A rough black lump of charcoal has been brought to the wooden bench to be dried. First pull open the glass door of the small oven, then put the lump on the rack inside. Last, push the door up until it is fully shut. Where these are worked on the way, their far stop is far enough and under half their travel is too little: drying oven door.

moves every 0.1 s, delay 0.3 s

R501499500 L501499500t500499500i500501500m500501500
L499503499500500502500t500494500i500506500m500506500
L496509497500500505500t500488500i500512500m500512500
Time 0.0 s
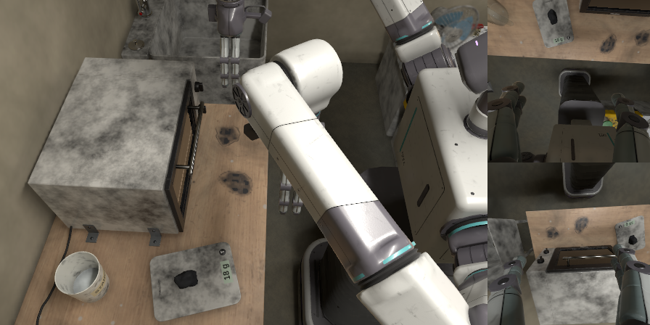C555 R496644422500600500493500400126t500425646i512574647m488574647e572604475 L523644345500600500507500600126t500575645i512426647m488426647e559604260

R502498499 L491519494499499509500t500489500i500511500m500511500
L486529491499499513500t500490500i500511500m500511500
L482537489499499516500t500493500i500511500m500511500
L480541488499499518500t500495500i500511500m500511500e505508486
L479543488499499520500t500495500i500511500m500511500e505507488
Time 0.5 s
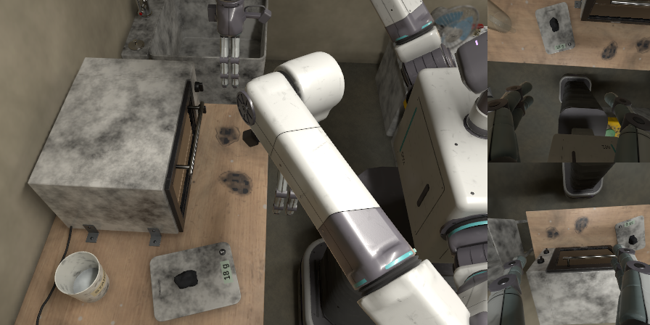C555 R496644422500600500493500400126t500425646i512574647m488574647e572604475 L519650343491600499506502600108t500563646i512438647m488438647e559605258

L479543488499499520500t500494500i500511500m500511500e502508490
L479544488499499520500t500492500i500504500m500504500e499508493
L478545488499499520500t500491500i500504500m500504500
L478545488499499520500t500491500
L478545488498498520500t500499500i500505500m500505500
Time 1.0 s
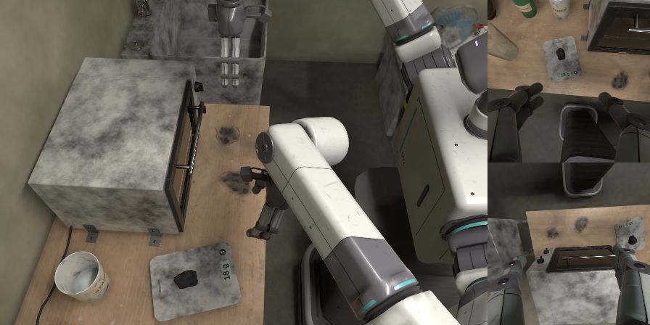C555 R496644422500600500493500400126t500425646i512574647m488574647e572604475 L507673337459591497503505600082t500554646i512455647m488455647e561610251

R501499500 L479546489498498520500t500487499i500515498m500515498
L480546490498498520500t500499500i500501500m500501500e477506519
L481546491499499520500t500491499i500504500m500504500e472511524
L481547492499499520500t500503500i500493501m500493501
L483546493499498519500i500495500m500495500
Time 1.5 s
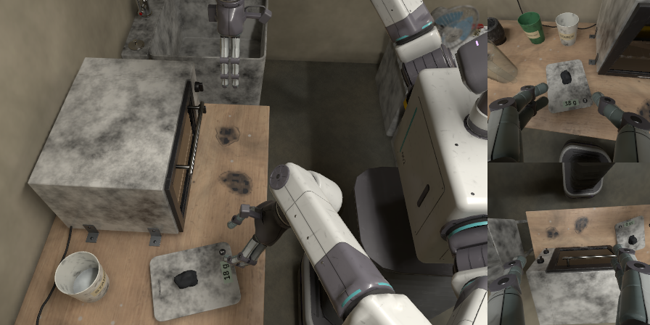C555 R496644422500600500493500400126t500425646i512574647m488574647e572604475 L494697331430572494498507600060t500541646i512464646m488464646e556614252

L485545494498498518500
L489536497499499515500
L493526498499499512500
L497513499500499508500
L500505499
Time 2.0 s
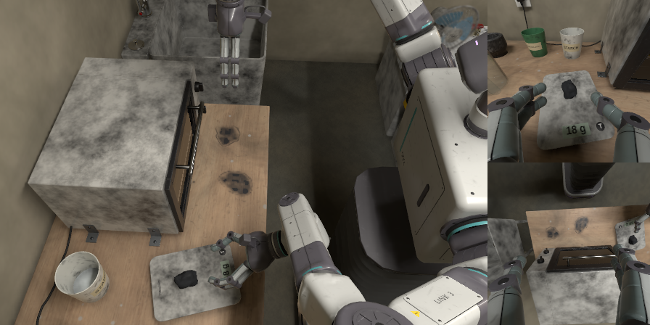C555 R496644422500600500493500400126t500425646i512574647m488574647e572604475 L484720328411546491494508599067t500543646i512458647m488458647e540625265

hold
L501499499
hold
hold
hold
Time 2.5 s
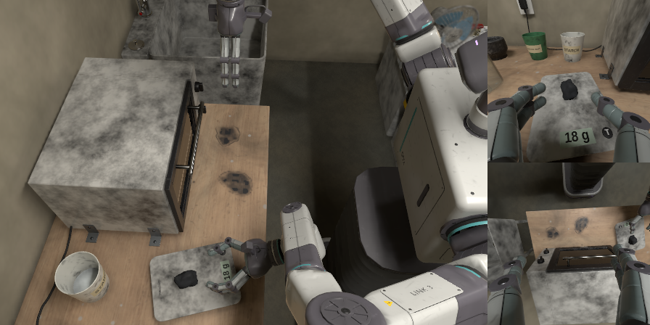C555 R496644422500600500493500400126t500425646i512574647m488574647e572604475 L483725328408537490493508599068t500543646i512458647m488458647e534633270

L501498499
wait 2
L501498499
R501499499
R499502498499497501500
R496507495498492502500
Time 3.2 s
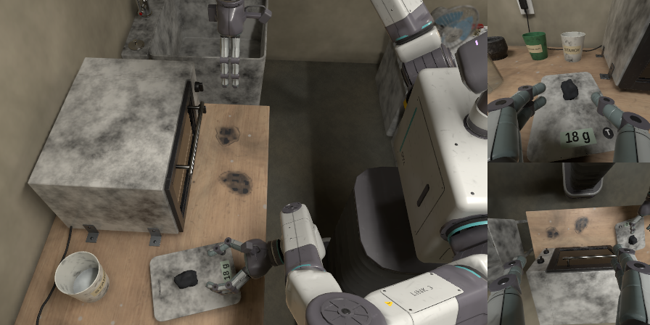C555 R496644422500600500493500400126t500425646i512574647m488574647e572604475 L483725327408537490492508599068t500543646i512458647m488458647e534633270

R492513492498487504500e489513504
R489517489497483505500e486519506 L501499500
R485520487495479507500e485524509 Le499498504
R483523485494475509500e484528510
R482523485494472512500e485531512
R481523484494470515500e486534513
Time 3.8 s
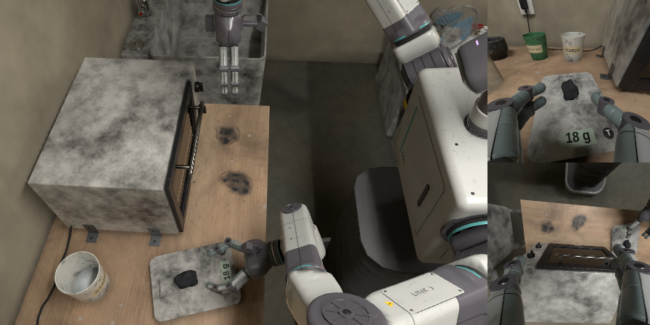C555 R492649419496600496510497401126t500425646i512574647m488574647e569608477 L483725327408537490492508599068t500543646i512458647m488458647e534633270

R479520484494470517500e488537514
R479517486495471519500e490540514
R478515490496471522500e493542515
R478511494497473524500e496540514
R478505499499476525500e500538514 Le500500499
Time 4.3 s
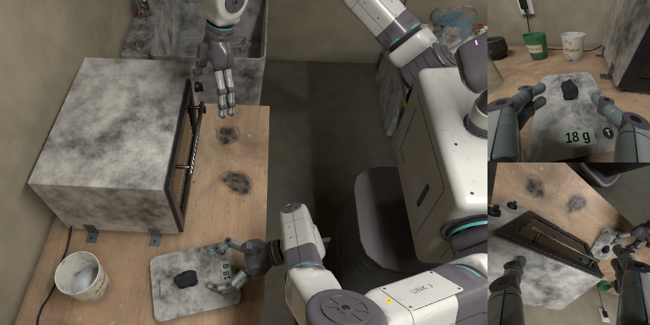C555 R481661411480596480558496419126t500425646i512574647m488574647e562624484 L483725327408537490492508599068t500543646i512458647m488458647e534632271

R480503503501479525500e502538513
R482500507502482525500e506534513
R483499510503485524500e506532511
R485496512504488522500e507526509
R488499512505491518500e506522507
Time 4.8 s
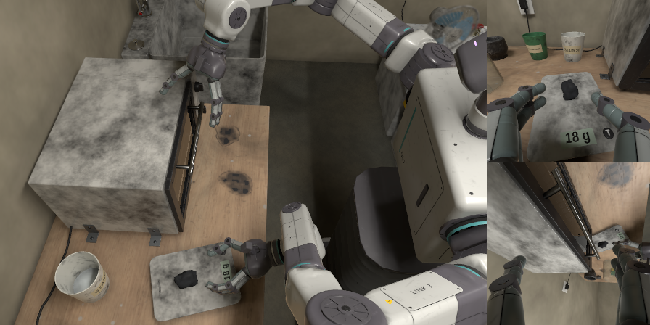C555 R468667408456581462585525454126t500425646i512574647m488574647e561645491 L483725327408537490492508599068t500543646i512458647m488458647e534632271

R491494511505494516500e507516506
R494497508504496512500e503513503
R497497505503497508500e502508502
R499499502
hold
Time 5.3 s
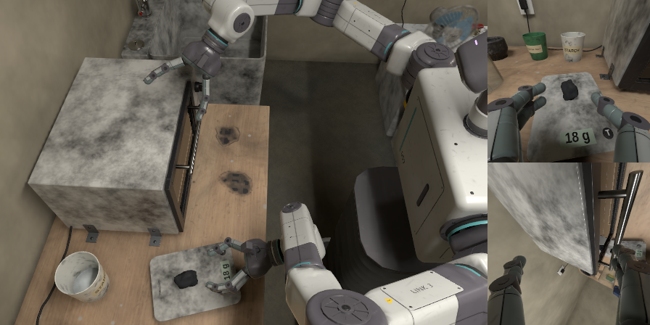C555 R460666414437565457577558475126t500425646i512574647m488574647e565657496 L483725327408537490492508599068t500543646i512458647m488458647e534632271

hold
R502498499
hold
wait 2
R502497498
hold
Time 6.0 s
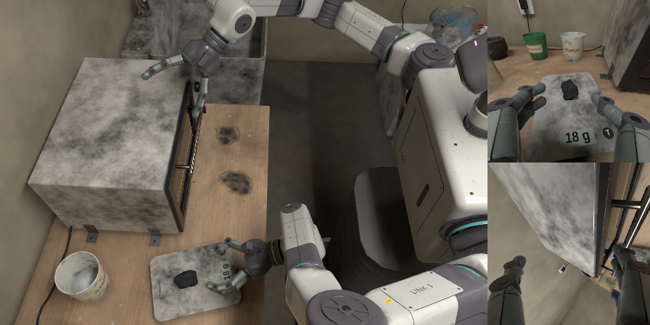C555 R459665416434562457574564478126t500425646i512574647m488574647e566659497 L483725327408537490492508599068t500543646i512458647m488458647e534632271

hold
R502498499
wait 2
R500502500 L498501499
R498506500 L494503499500499500500
R495512501 L488508498499498500500
R492517501 L482512498499497500500
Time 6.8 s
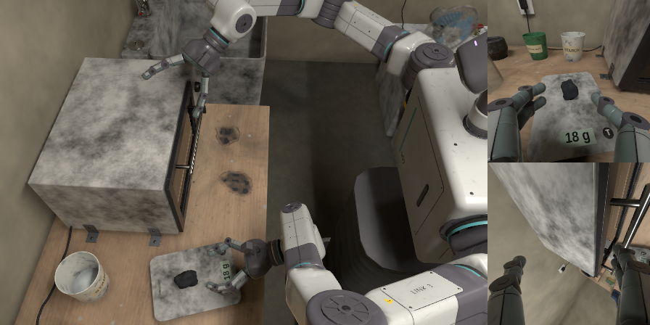C555 R459665416434562457574564478126t500425646i512574647m488574647e566659497 L483725327408537490492508599068t500543646i512458647m488458647e534632271

R491521500 L478515497500496500500
R491521500 L476515497500495500500
R494517500 L478514496500496500500
R497511500 L483512497
R499505499500500501500 L488509497500499500500
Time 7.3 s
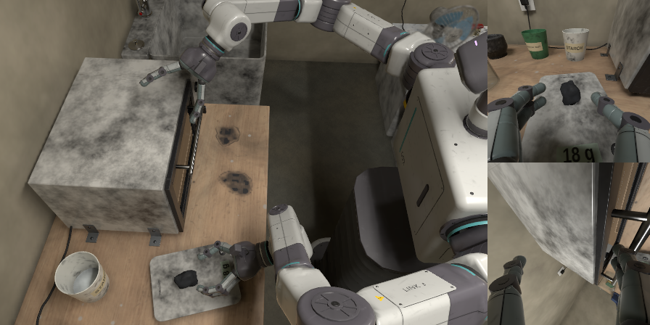C555 R456672416434562457574564479126t500425646i512574647m488574647e566662497 L475731327408537486488509599068t500543646i512458647m488458647e532637273

L491506497
L495503498
hold
hold
hold
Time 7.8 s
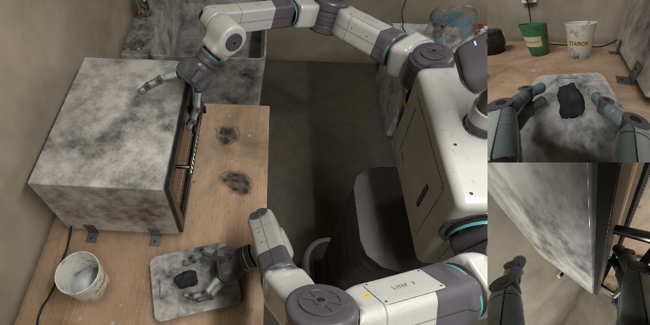C555 R453678417434561457574564478126t500425646i512574647m488574647e565664496 L466737326409537482484509598068t500543646i512458647m488458647e529642276

hold
hold
L501498499
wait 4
Re496513495
Re494524492
Re494530490
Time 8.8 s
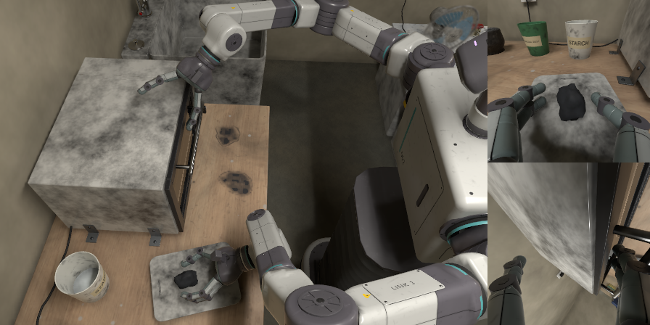C555 R453678417434561457574564478126t500425646i512574647m488574647e565664496 L465737325409537482484509598068t500543646i512458647m488458647e529643276

Re493528488
Re493528487
Re493528485
Re493530483
Re493528481
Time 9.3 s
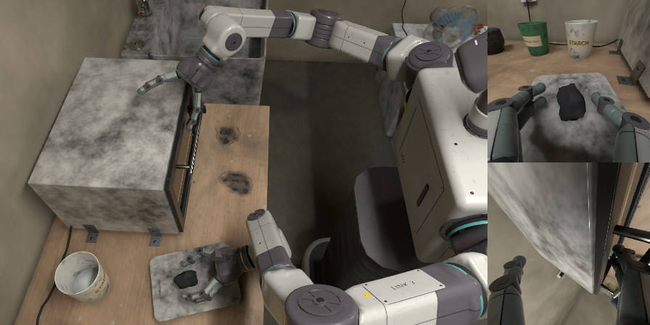C555 R453678417434561457574564478126t500425646i512574647m488574647e564675493 L465737325409537482484509598068t500543646i512458647m488458647e529643276

Re492529478
Re492528476
Re492527473
Re493526471
Re493525469
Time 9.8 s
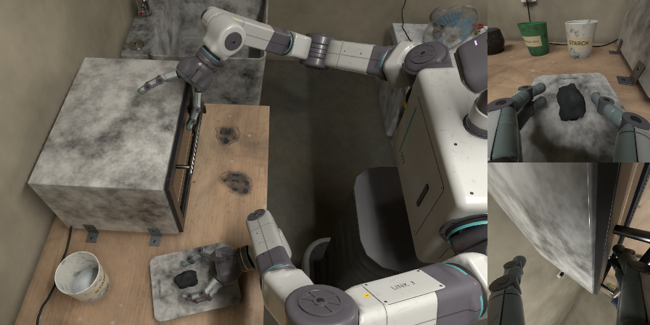C555 R453678417434561456574564479126t500425646i512574647m488574647e561690485 L465737325409537482484509598068t500543646i512458647m488458647e529643276

Re492523467
R501499499e492521465
Re493519463
R503499499e495515469 Lt500496500i500504500m500504500
R507500499e500508487 Lt500495500i500505500m500505500
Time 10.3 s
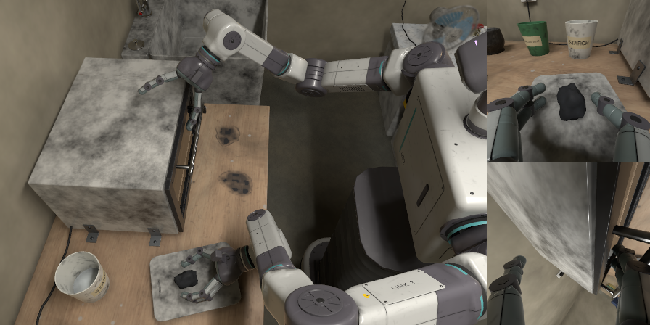C555 R453678417434561456574564479126t500425646i512574647m488574647e558703470 L465738325409537482484509598068t500543646i512458647m488458647e529643276

R511501499e504504502 Li500505500m500505500
R516502500500501500500 Lt500495500i500505500m500505500
R522504499500500501500 Lt500495500i500505500m500505500
R527505498500500503500i500502499 Lt500495500i500505500m500505500
R531505498500500507500 Lt500495500i500505500m500505500
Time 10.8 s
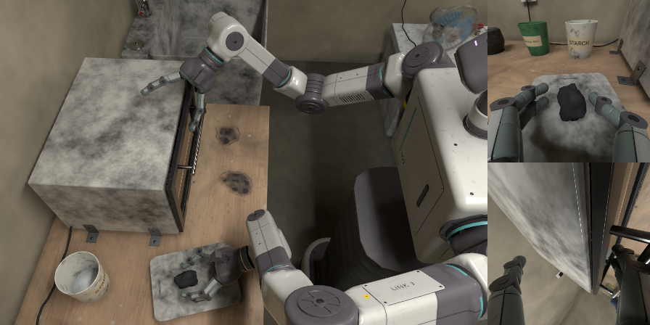C555 R456679416434561457573564478126t500425646i512573647m488573647e557710460 L465738325409537482484509598059t500538646i512462647m488462647e529643276

R535507498500499510500i500502499e534527506 Lt500495500i500505500m500505500
R538511498499499511500e542530505 Lt500494500i500505500m500505500
R538514498499499512500e548530504 Lt500494500i500505500m500505500
R538516498500499513500e555528503 Lt500494500i500505500m500505500
R538519498500499513500e561526501 Lt500494500i500505500m500505500
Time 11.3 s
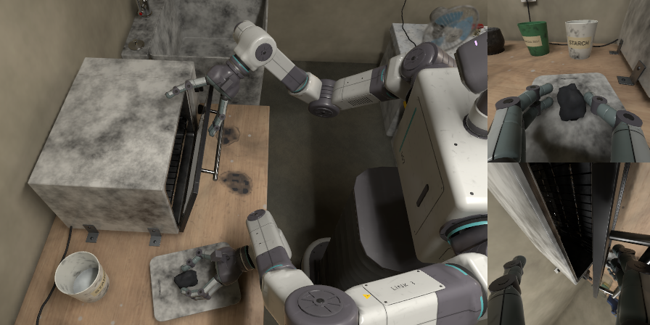C555 R471682415427553456566572478126t500425646i512574647m488574647e569720464 L465737325409537482484509598045t500531646i512469647m488469647e529643276

R537522498500499513500i500499500e566523498 Lt500499500i500505500m500501500
R534525498500499513500 Li500505500
R531526498500499513500 Li500505500
R530529497499498513500 Li500505500
R529531497499498514500 Li500505500
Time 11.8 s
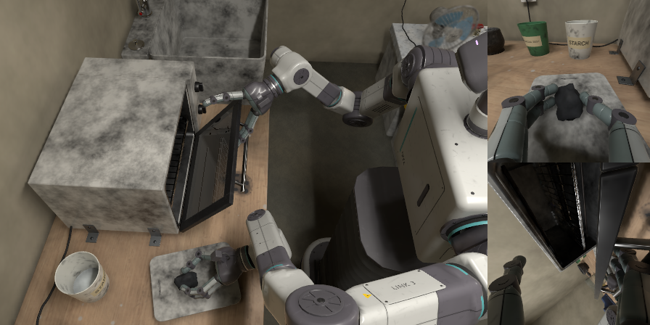C555 R490692415418535455548585479126t500425646i512574646m488574647e600734465 L465737325409537482484509598034t500526646i512476647m488473647e529643276

R525530498500499513500 Li500505500
R522529498500499512500 Li500506500
R518527498500499512500 Lt500495499i500502499m500503499
R513524500500499511500e523478525 Lt500492498i500503498m500505499
R509521501500500508500
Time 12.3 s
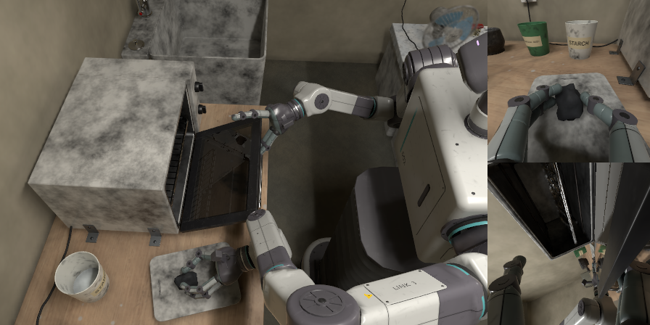C555 R504707414413515453528594480126t500425646i512574646m488574646e636735464 L465737325409537482484509598032t500526646i512482647m488473647e529643276

R507520501500500506500 Li500505498m500505499
R506516499500500506500 Lt500493498i500506498m500507499
R505512498500500506500 Lt500492498m500508498
R503511499501500505500 Lt500491497i500507498
R502508500i500500501 Lt500490497m500509498
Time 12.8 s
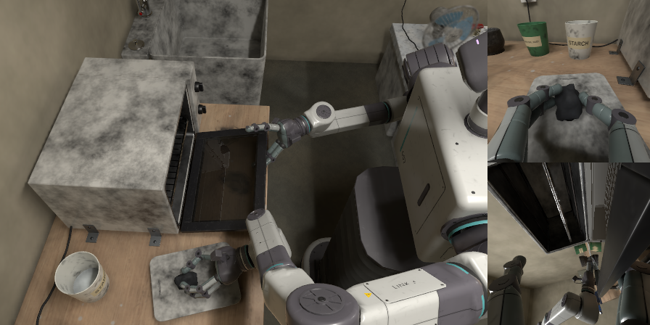C555 R509720414412502452514597479126t500425646i512574646m488574646e650728467 L465737325409537482484509598029t500524646i512482646m488473647e529643276

R502503500500500502500 Li500507498
Lt500489497m500510498
Li500507498
hold
hold
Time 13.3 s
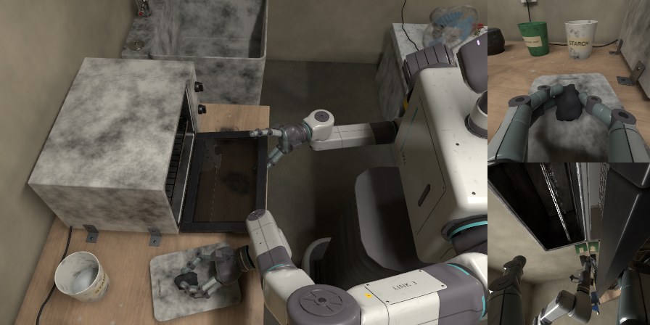C555 R511724414412497452507598480126t500425646i512574647m488574646e655733448 L465737325409537482484509598027t500523645i512484646m488474647e529643276

L502492499
L504484500
L507471501500501500500t500492497i500503499m500511497e507478493
L511462503500502501500t500495499m500510497e510474492
L517456510500503502500m500511497e512471492
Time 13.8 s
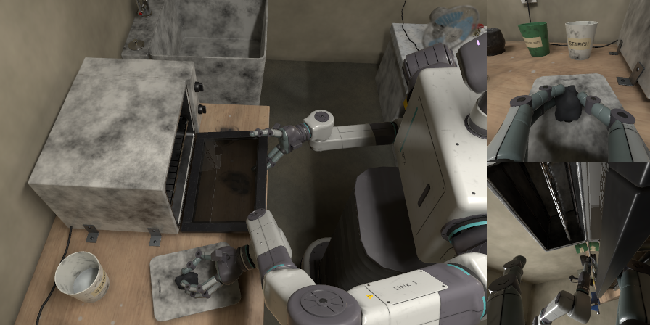C555 R511724414412497452507598480126t500425646i512574647m488574646e656733448 L466736325409537482484509598023t500521645i512488645m488474647e530642276

L523456518500504502500e511473496
L524464530500505502500t500494498i500501500e505479509
L522473540500505503500t500495498i500499500m500509498
L518482549500505503500t500496498m500508498
L514487554500505503500t500497499i500498501m500507498
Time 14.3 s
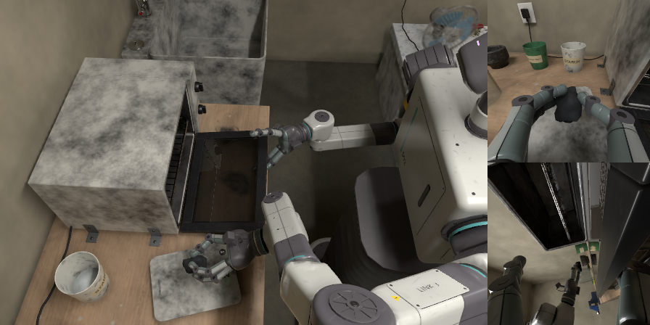C555 R511724414412497452507598480126t500425646i512574647m488574646e656733448 L474716331408536487489508599023t500522646i512490645m488474647e535629272

L511492554500505503500
L509494555500505503500e491504543
L505495555500505503500
L501495555500506503500
L491496553500506502500
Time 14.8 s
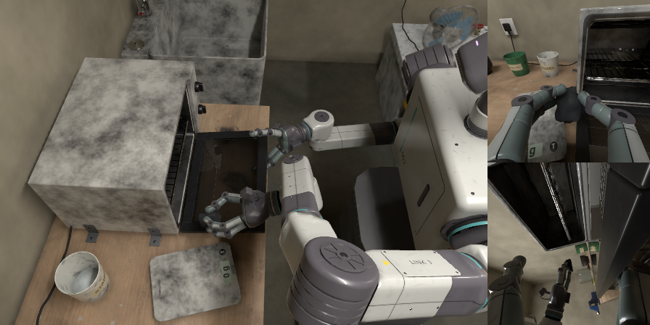C555 R510724414412497452507598480126t500425646i512574647m488574646e655734448 L481709357405531495498508600024t500522645i512488645m488474647e531627287

L479496546500505502500t500495499
L465497535501504502500
L454499524501504502500t500494498i500501499m500508498
L447500512t500493498i500502499m500509498
L447500505t500492498i500503499m500510498
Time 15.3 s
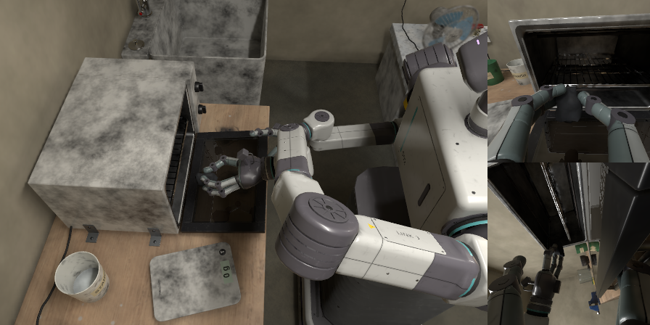C555 R511724414412497452507598480126t500425646i512574647m488574646e656733448 L476707385404527503506509599024t500522646i512488646m488474647e529632307

L451500501500501500500t500491497m500511497e498509504
L460500499t500491497i500503499m500512497
L470500499
L478503499t500491497i500503499m500514496
L487507499t500492498i500501500m500512497
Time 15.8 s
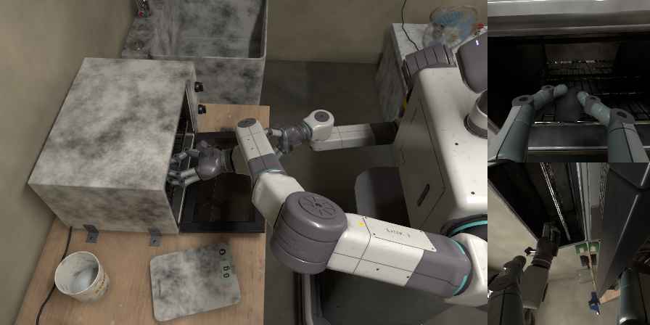C555 R511724414412497452507598480126t500425646i512574647m488574646e656733448 L450708391404526506508508599022t500521645i512490645m488474647e527638312

L493510498t500494498i500498501m500511497
L497508498
hold
Lt500493498i500501500m500512497
R500499499 Lt500492498m500513497
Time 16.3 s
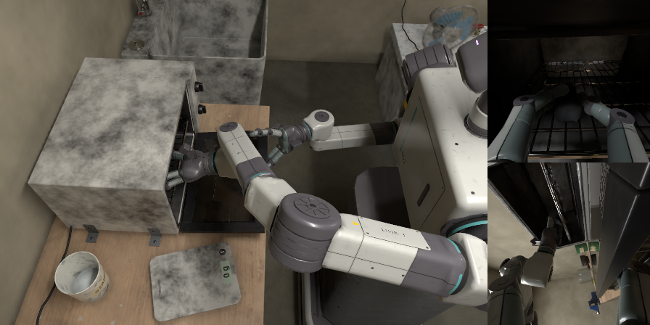C555 R511724414412497452507598480126t500425646i512574647m488574646e656733448 L441712391404526506509508599021t500521645i512491645m488474647e527643314

Lt500494498i500502499m500510497
Lt500498499i500500499m500503499
Lt500501500i500499500m500499500
Lt500502500i500498500m500499500
Lt500502500i500497500m500499500
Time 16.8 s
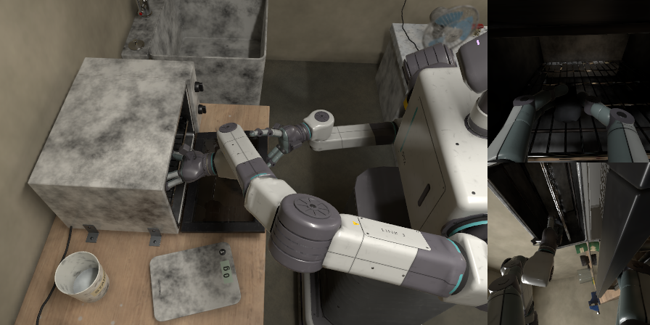C555 R511724414412497452507598480126t500425646i512574647m488574646e655734448 L441712391404526507509508599021t500521645i512491645m488474647e526644314

Lt500502500i500497500m500498500
Lt500506500i500491501m500495500
Lt500511500i500477501m500489499
Lt500515500i500468501m500486500
Lt500513500i500472500m500488500
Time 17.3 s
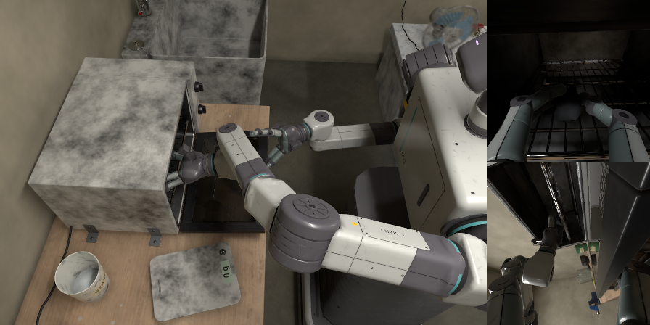C555 R510724414412497452507598480126t500425646i512574647m488574646e655734448 L441712391404526507509508599028t500524645i512488644m488470647e526644314

Li500488500m500494500
Li500499500m500499500
L502498499i500503501m500502500
L509497499m500503500
L518495498
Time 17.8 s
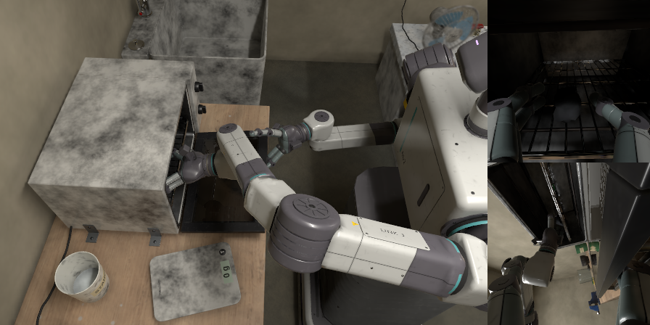C555 R510724414412497452507598480126t500425646i512574647m488574646e655734448 L441712391404526506509508599067t500541645i512456646m488456647e526644314

L530493497
L539492496
L550491496
L554490494
L555490488e505482494
